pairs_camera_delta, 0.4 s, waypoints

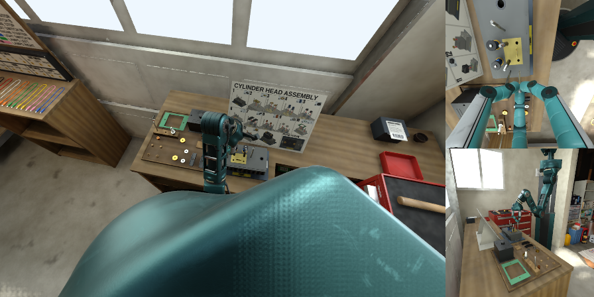R 24 -1 692, -2 48 88, -69 63 -36, 1, tips 0 -9 152, 8 4 153, -8 5 152. Base. Head -39 61. Camera 1649, 0 -48 -88

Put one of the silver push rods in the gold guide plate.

position x=+24 y=+4 z=-2 rotation rx=+0.1 ry=+3.3 rz=+4.6 grip=-1 thumb thumb_x=+0 thumb_y=+7 thumb_z=-3 index index_x=-9 index_y=-5 index_z=-5 middle middle_x=+9 middle_y=-5 middle_z=-5 | base forward=+0 left=+0 turn_left=+0.0
